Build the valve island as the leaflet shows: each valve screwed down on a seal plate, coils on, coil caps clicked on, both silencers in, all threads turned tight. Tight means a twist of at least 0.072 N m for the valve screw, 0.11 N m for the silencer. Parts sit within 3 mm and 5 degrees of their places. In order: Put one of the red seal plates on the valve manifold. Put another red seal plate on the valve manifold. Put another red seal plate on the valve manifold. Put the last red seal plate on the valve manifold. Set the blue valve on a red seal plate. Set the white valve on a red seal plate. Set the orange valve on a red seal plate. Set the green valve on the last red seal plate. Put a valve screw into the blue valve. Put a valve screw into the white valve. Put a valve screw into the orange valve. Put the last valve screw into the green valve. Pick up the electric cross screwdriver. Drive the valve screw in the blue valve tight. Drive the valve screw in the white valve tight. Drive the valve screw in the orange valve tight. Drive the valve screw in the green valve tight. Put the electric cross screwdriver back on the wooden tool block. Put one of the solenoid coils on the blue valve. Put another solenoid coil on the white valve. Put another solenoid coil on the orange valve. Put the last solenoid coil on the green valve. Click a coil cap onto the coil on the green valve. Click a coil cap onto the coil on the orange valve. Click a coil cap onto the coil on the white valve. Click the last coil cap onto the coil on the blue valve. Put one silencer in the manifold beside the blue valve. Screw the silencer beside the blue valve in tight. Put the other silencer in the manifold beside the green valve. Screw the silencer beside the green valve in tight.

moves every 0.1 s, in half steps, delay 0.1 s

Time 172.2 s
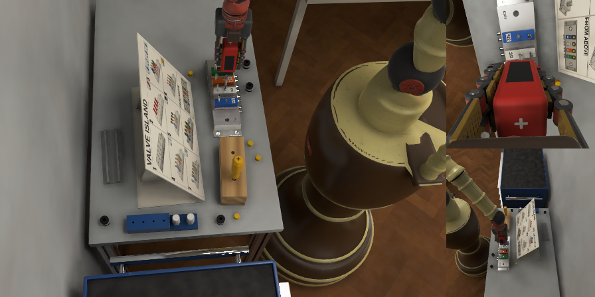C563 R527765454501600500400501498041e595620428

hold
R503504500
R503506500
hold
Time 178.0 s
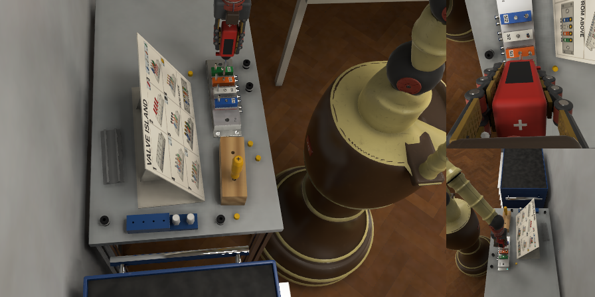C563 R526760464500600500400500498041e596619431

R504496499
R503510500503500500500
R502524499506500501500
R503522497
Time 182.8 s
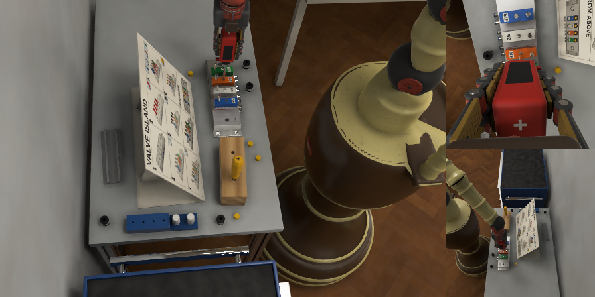C563 R527766464501600502400501498041e593621432

R504506499
hold
hold
hold
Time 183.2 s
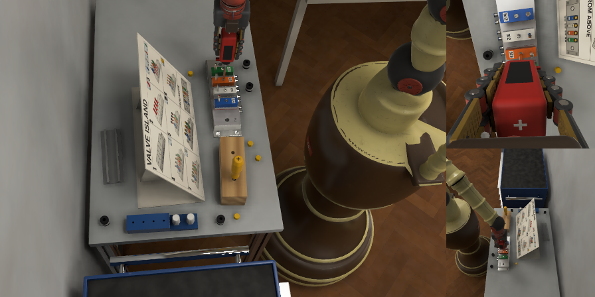C563 R527766464501600502400501498041e593621432

hold
R504504499
hold
hold
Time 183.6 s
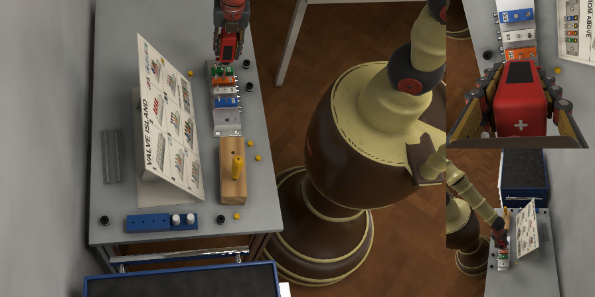C563 R527766464500600502400501497041e592621432

hold
hold
hold
hold
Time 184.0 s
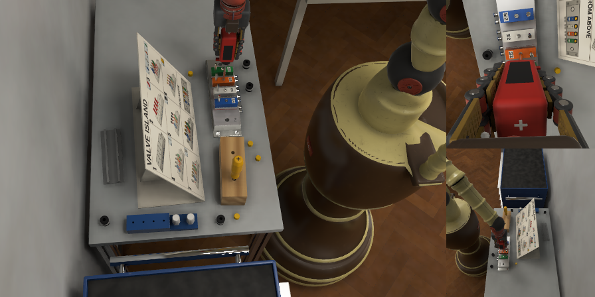C563 R527766464500600502400500496041e593621432

hold
hold
R504486499
R504466505
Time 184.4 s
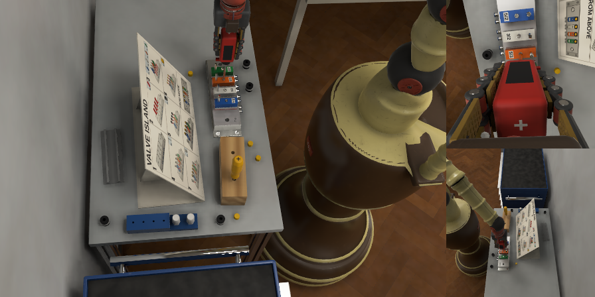C563 R527766464500600502400500496041e593621432

R500444531498506501500
R496428555497504503500
R502462547
R500504526499500498500
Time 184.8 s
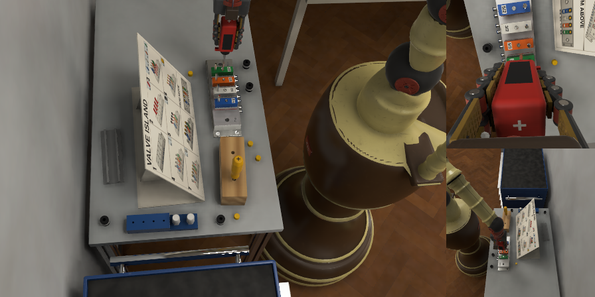C563 R526757471499600500400499498041e596619434

R496512508
hold
R502494496501500502500
hold
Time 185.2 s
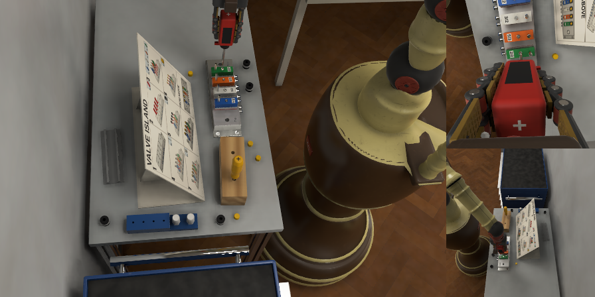C563 R525760474501600500400501498041e594620436

R504496499
R503510500503500500500
R501524502506500498500
R502524499
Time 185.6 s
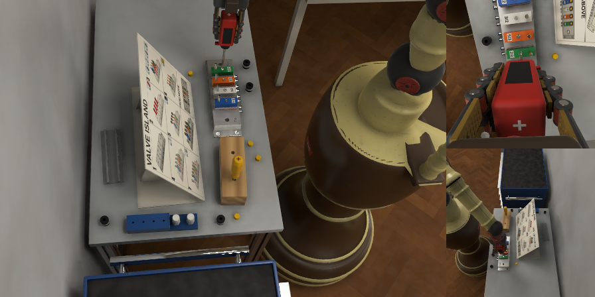C563 R526760474500600501400500498041e594621436

R503514497503500500500
R503504497
R503502497
hold
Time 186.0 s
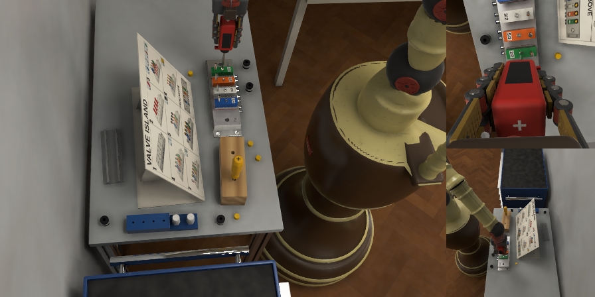C563 R526765474501600503400501498041e592622436

R502502499
hold
hold
hold
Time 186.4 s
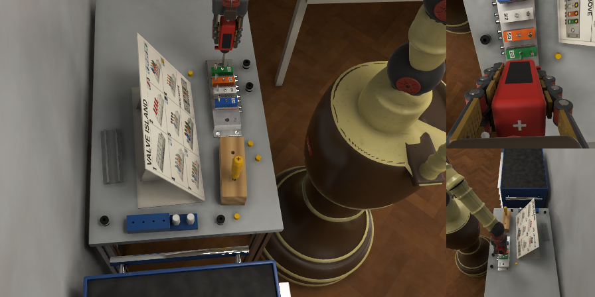C563 R526765474501600503400501498041e591622436

hold
R503504500
hold
hold
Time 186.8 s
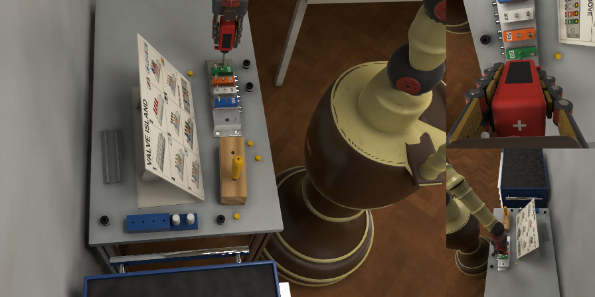C563 R526765474501600503400501498041e591623437

hold
R503504497
hold
hold
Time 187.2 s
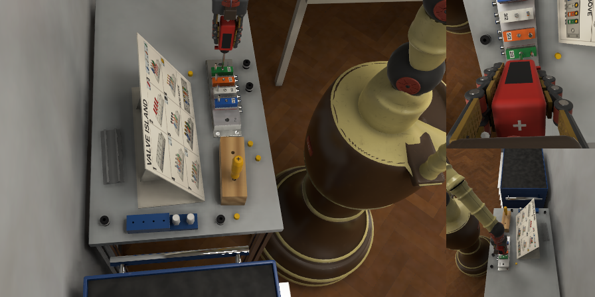C563 R526765474501600503400501498041e591623436

hold
hold
hold
hold
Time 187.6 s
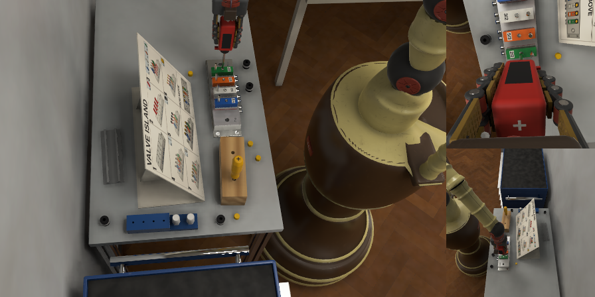C563 R526765474501600503400501498041e591623436

Re487498506
R503504500
hold
hold
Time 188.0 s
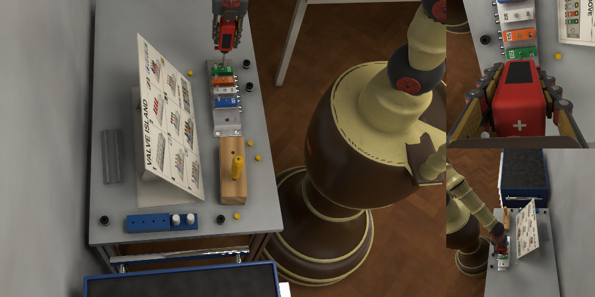C563 R526765474501600503400501498041e591622437

R503504497
hold
hold
hold
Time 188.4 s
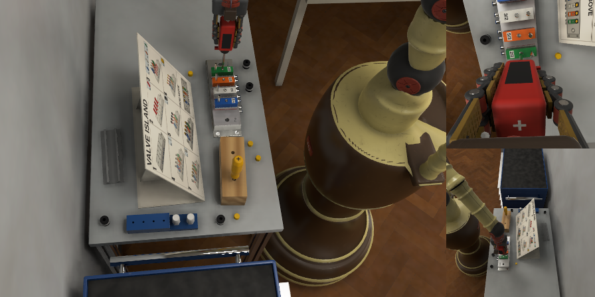C563 R526765474501600503400501498041e591622437

R503504500
hold
hold
hold
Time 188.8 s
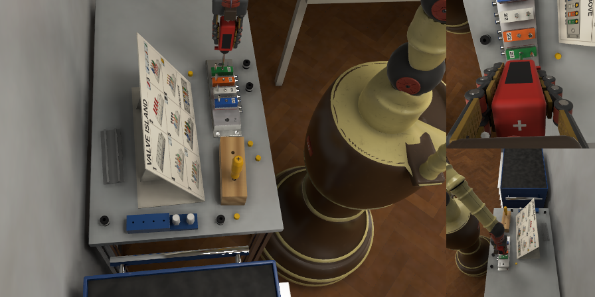C563 R526765474501600503400501498041e591622437

R503504497
hold
hold
hold
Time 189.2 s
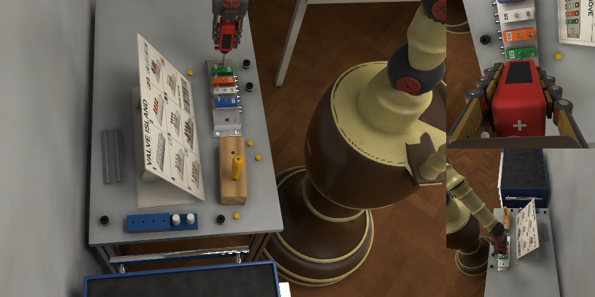C563 R526766474501600503400501498041e591622437

R503504500
hold
hold
hold
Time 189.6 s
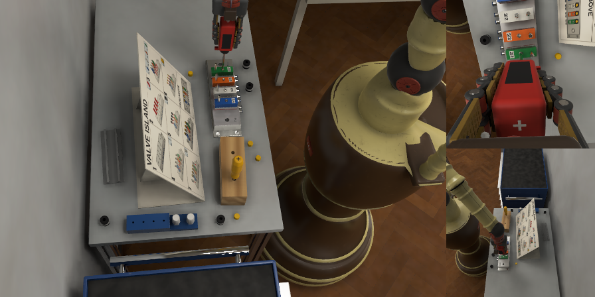C563 R526766474501600502400501498041e591622437

R503504497
hold
hold
R503506500
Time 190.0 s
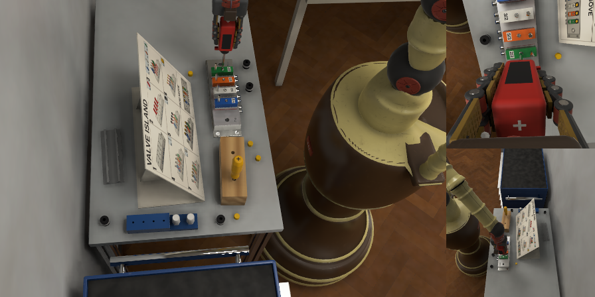C563 R526766474501600503400501498041e591622437

hold
hold
hold
hold
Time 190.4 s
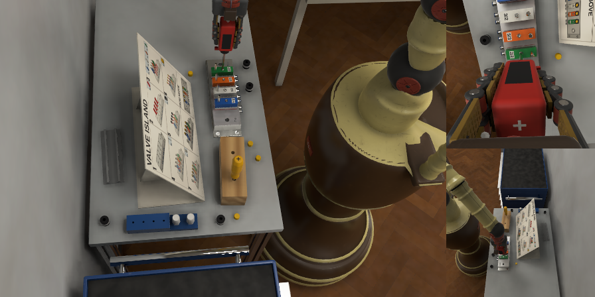C563 R526766474501600502400501498041e590622437

hold
hold
hold
hold
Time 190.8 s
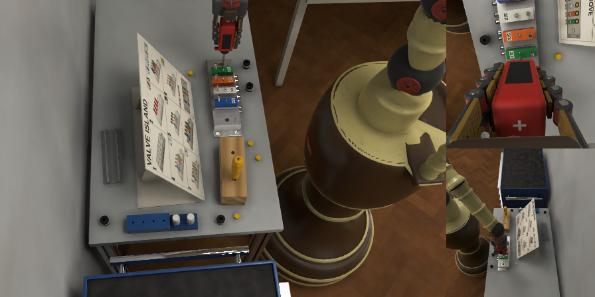C563 R526766474501600503400501498041e590622437

R503506497
hold
hold
hold
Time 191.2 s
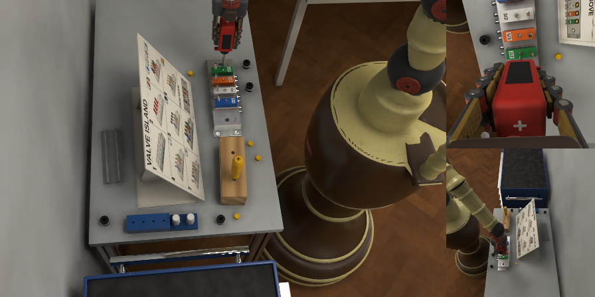C563 R526766474501600503400501498042e590622437

hold
hold
hold
hold
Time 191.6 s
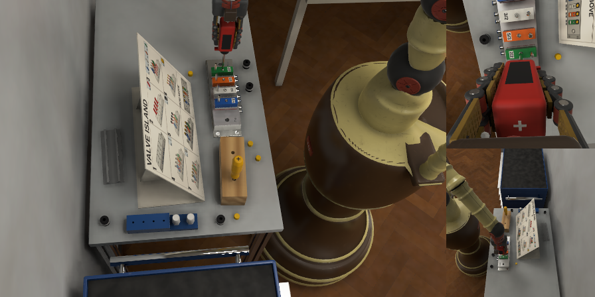C563 R526766474501600503400501497041e590622437

hold
hold
R503484497
R505464493
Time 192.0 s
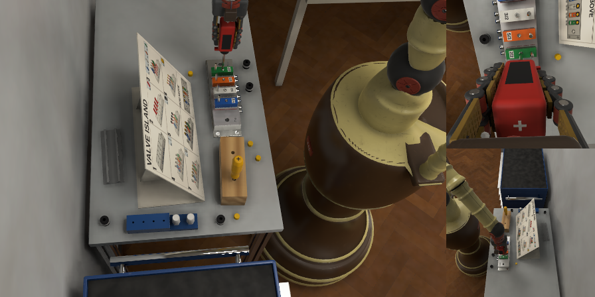C563 R526766474501600503400501496041e591622437

R506436469
R508408437
R515428408
R511456397497500500500
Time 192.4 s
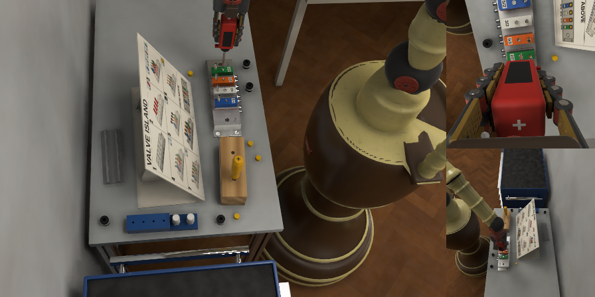C563 R527755465500600504400500498042e601616428

R506474394
R506484391
R509490389
R512492389496500501500
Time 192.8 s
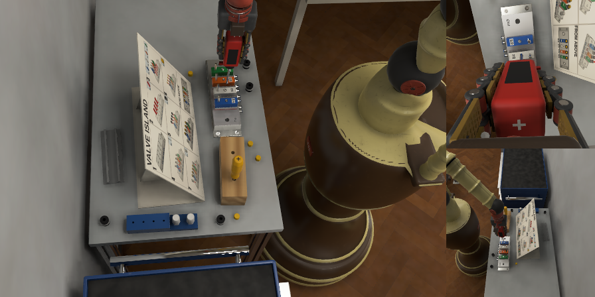C563 R529750442500600503400500498042e607613420

R514498388
R512504389496500501500
R511512390
R510520393
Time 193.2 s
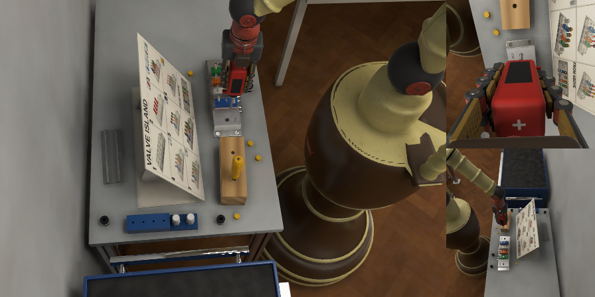C563 R531751419500600503400500499042e609612414

R511532403494500499500
R511542419
R506542451
R503534482
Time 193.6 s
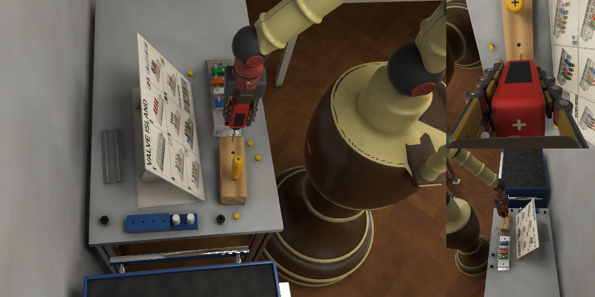C563 R533759399500600501400500499042e604615409

R503516500
hold
R504496502
hold
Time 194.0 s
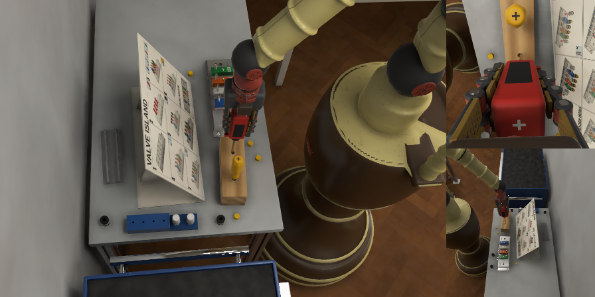C563 R533763399500600500400500499042e603616409

hold
hold
hold
R504494505
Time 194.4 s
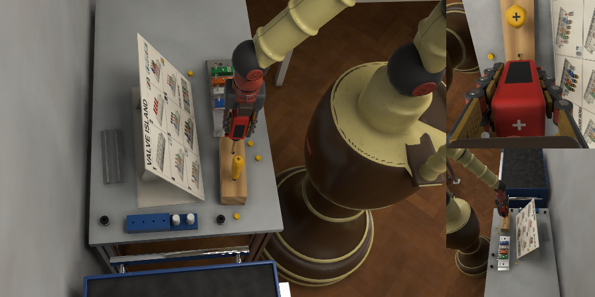C563 R533763398500600500400500499042e602616409

hold
hold
hold
R501504504502500499500
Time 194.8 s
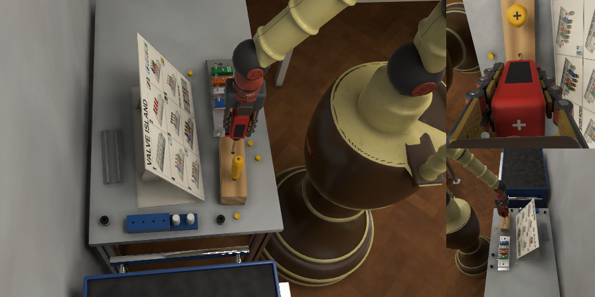C563 R533763398500600500400500499042e603616409

R504514507503500497500
R504520507503500497500
R501516504
R501506502
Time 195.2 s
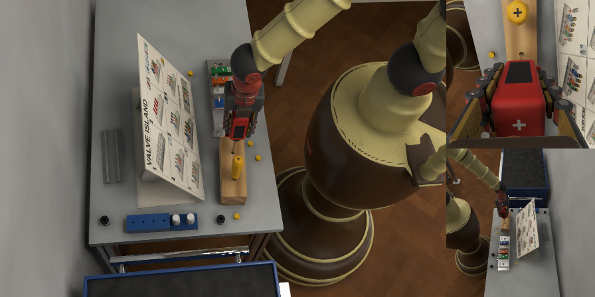C563 R533767399502600502400502499042e599618408

hold
hold
hold
hold
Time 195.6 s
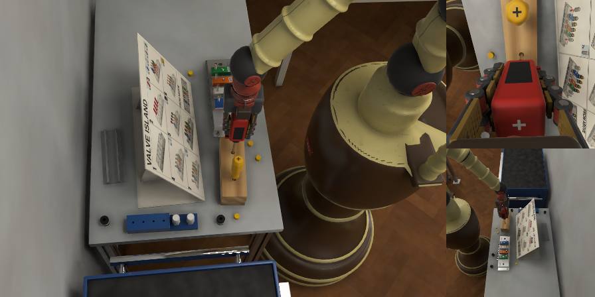C563 R533768399501600502400501499042e598618408

R501502502
R503510503
R503516503
R501518504
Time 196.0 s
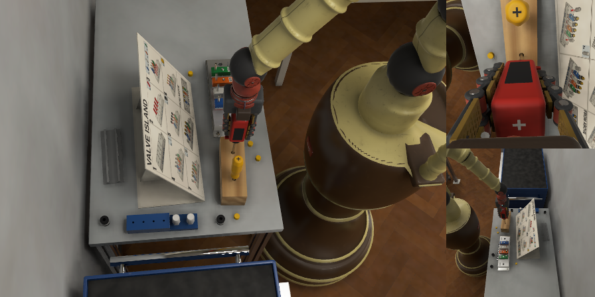C563 R533769399502600502400502499042e597618408

R503522503
R503528503
R501532502
R501532502
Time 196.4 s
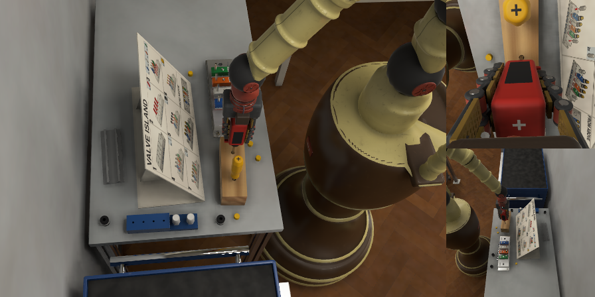C563 R533775399502600502400502499042e593621407

R503524503
R503514503
R501504502
hold
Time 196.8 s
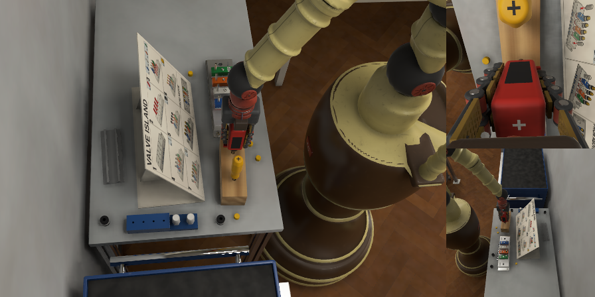C563 R533782399502600502400502499042e588624406

hold
hold
R503496503500500500516
hold
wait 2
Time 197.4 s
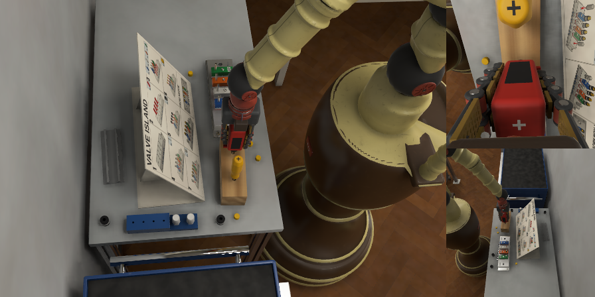C563 R533782399501600502400501499042e588624406

hold
hold
hold
hold
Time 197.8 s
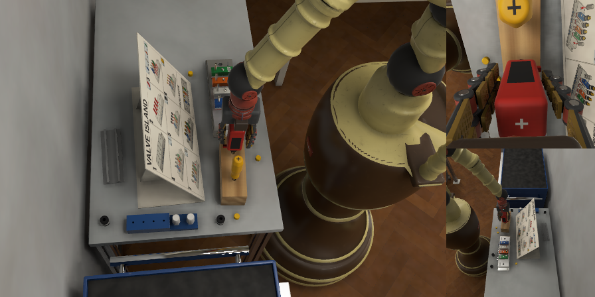C563 R533782399501600502400502499058e588624406

hold
hold
R501474502
R501446502
R501414502
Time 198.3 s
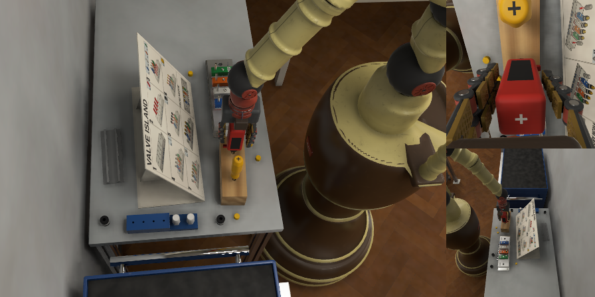C563 R533777399501600502400501499058e592621407

R504396502
R503386500
R501390494500498500480
R495412465500494500500
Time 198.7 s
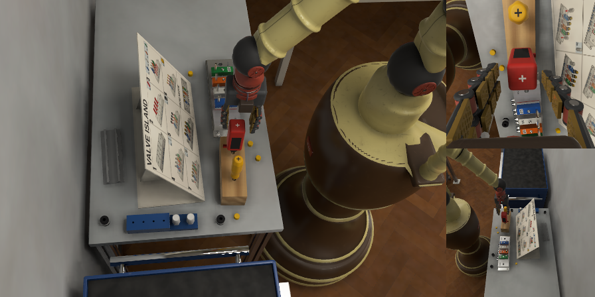C563 R533754399500600502400500498058e608613409

R488440432499490498500
R486486411499488498500
R482524403497488500500
R485554406497488500500
